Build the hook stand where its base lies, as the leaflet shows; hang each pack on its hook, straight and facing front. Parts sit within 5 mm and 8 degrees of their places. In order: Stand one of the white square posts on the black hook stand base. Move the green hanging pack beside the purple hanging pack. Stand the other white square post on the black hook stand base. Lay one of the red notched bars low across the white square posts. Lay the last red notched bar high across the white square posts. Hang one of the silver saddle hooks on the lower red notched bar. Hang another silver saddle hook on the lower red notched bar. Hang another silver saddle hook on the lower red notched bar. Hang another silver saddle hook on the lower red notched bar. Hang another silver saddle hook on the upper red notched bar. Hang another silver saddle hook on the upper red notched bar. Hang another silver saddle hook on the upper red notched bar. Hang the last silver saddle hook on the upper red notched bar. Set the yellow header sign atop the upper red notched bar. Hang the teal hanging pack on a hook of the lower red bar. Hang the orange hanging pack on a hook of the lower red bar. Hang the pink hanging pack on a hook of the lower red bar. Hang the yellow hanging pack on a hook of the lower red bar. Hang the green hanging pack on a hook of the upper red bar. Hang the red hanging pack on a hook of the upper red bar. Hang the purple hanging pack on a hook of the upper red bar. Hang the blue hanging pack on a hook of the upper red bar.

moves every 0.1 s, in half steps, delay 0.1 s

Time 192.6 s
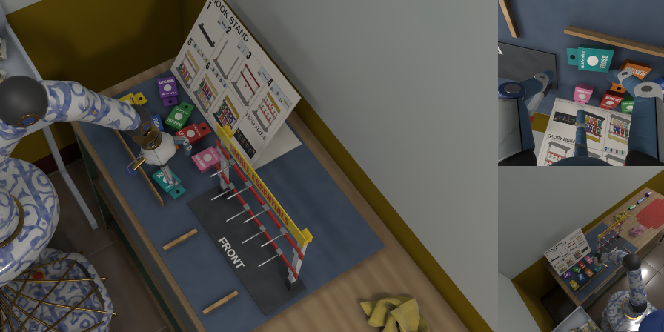C561 R469892464525597505477501597090t500447647i545526646m454527647e405770430

R496534521498502514500
hold
R499500498
hold
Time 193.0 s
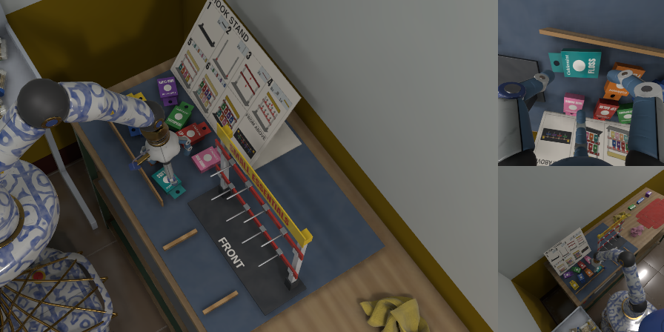C561 R468898468516599503478500598090t500447647i545526646m454527647e414777433

hold
hold
hold
R500498497
hold
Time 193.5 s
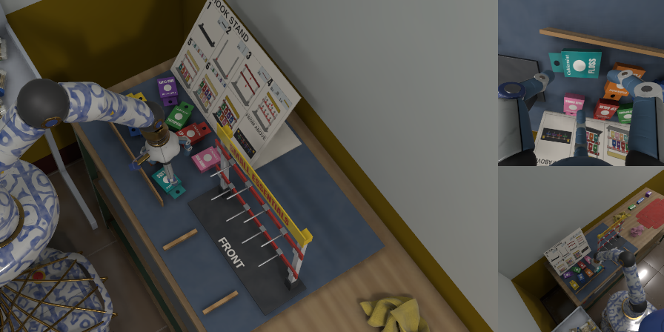C561 R468898468516599503478500598090t500447647i545526646m454527647e414777433

hold
hold
R502516499
R503532498
R504536499
